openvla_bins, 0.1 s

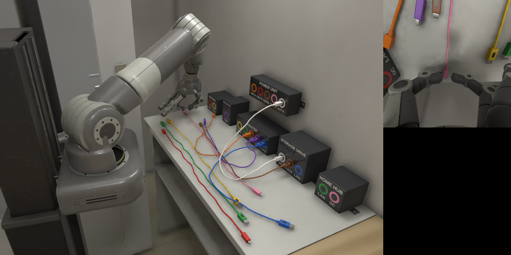R -26 -88 1475, -12 78 61, -92 14 -36, 17, tips 0 -21 158, 30 125 157, 0 19 160, -30 119 162. Camera 648, 0 -88 -47

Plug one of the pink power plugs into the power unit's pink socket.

129 134 130 128 128 128 27 128 128 128 128 128 128 128 128 128 128 128 128
